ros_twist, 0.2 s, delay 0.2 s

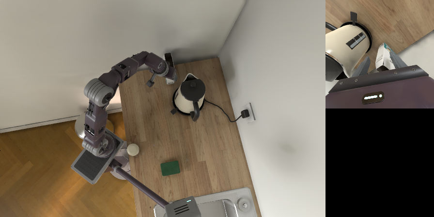R 576 -77 158, 26 -9 -96, -21 97 -14, 69. Camera 243 -287 1127, 18 14 -97, 57 -82 -1

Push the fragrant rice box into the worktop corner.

twist: {linear: {x: -0.014, y: 0.034, z: -0.036}, angular: {x: -0.03, y: -0.28, z: -0.60}}
gripper: {position: 0.064}
